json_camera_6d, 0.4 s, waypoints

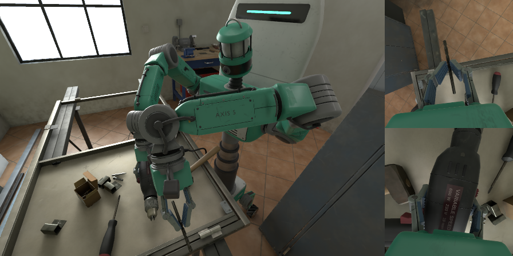R -155 181 659, 6 93 35, -96 14 -22, 75. L -24 200 377, 18 97 15, -92 22 -33, 7. Base. Camera 602, 1 -82 -57
{"right": {"position": [-0.155, 0.181, 0.659], "rotation": [0.256, 0.326, -0.910, -0.965, 0.143, -0.221], "gripper": 0.075}, "left": {"position": [-0.024, 0.200, 0.377], "rotation": [0.356, 0.083, -0.931, -0.917, 0.220, -0.332], "gripper": 0.007}, "base": [0.000, 0.000, 0.000]}

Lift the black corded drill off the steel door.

{"right": {"position": [-0.154, 0.166, 0.654], "rotation": [0.275, 0.316, -0.908, -0.961, 0.126, -0.248], "gripper": 0.066}, "left": {"position": [-0.024, 0.200, 0.378], "rotation": [0.357, 0.084, -0.930, -0.917, 0.219, -0.332], "gripper": 0.000}, "base": [0.000, 0.000, 0.000]}
